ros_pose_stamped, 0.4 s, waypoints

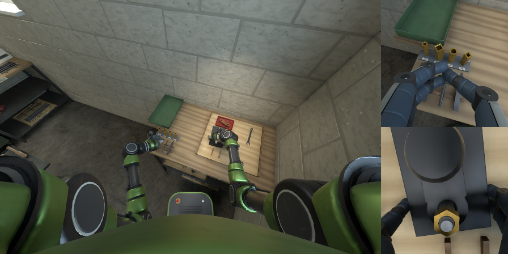R 553 -209 34, 24 -9 -97, -35 -94 0, 104, tips 0 -56 146, 12 64 146, -12 66 145. L 502 216 188, 73 -13 -67, -17 -98 0, 0, tips 0 5 145, 12 -4 146, -12 -5 146. Base. Head 0 58. Camera 101 -3 967, 53 0 -85, 0 -100 0
right_pose: {position: {x: 0.5533, y: -0.2085, z: 0.0338}, orientation: {x: 0.976, y: -0.177, z: 0.128, w: 0.021}}
right_gripper: {position: 0.1038}
right_thumb: {thumb_x: 0.0000, thumb_y: -0.0560, thumb_z: 0.1458}
right_index: {index_x: 0.0115, index_y: 0.0641, index_z: 0.1457}
right_middle: {middle_x: -0.0115, middle_y: 0.0657, middle_z: 0.1453}
left_pose: {position: {x: 0.5021, y: 0.2162, z: 0.1885}, orientation: {x: 0.909, y: -0.081, z: 0.407, w: 0.033}}
left_gripper: {position: 0.0000}
left_thumb: {thumb_x: 0.0000, thumb_y: 0.0054, thumb_z: 0.1448}
left_index: {index_x: 0.0115, index_y: -0.0039, index_z: 0.1464}
left_middle: {middle_x: -0.0115, middle_y: -0.0046, middle_z: 0.1461}
base: {forward: 0.0000, left: 0.0000, turn_left: 0.000}
head: {pan: 0.000, tilt: 1.011}

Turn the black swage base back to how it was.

right_pose: {position: {x: 0.5533, y: -0.2082, z: 0.0355}, orientation: {x: 0.976, y: -0.177, z: 0.128, w: 0.021}}
right_gripper: {position: 0.1109}
right_thumb: {thumb_x: 0.0000, thumb_y: -0.0600, thumb_z: 0.1458}
right_index: {index_x: 0.0115, index_y: 0.0683, index_z: 0.1458}
right_middle: {middle_x: -0.0115, middle_y: 0.0701, middle_z: 0.1453}
left_pose: {position: {x: 0.5009, y: 0.2189, z: 0.1882}, orientation: {x: 0.909, y: -0.080, z: 0.407, w: 0.034}}
left_gripper: {position: 0.1241}
left_thumb: {thumb_x: 0.0000, thumb_y: 0.0736, thumb_z: 0.1469}
left_index: {index_x: 0.0115, index_y: -0.0700, index_z: 0.1483}
left_middle: {middle_x: -0.0115, middle_y: -0.0737, middle_z: 0.1471}
base: {forward: 0.0000, left: 0.0000, turn_left: 0.001}
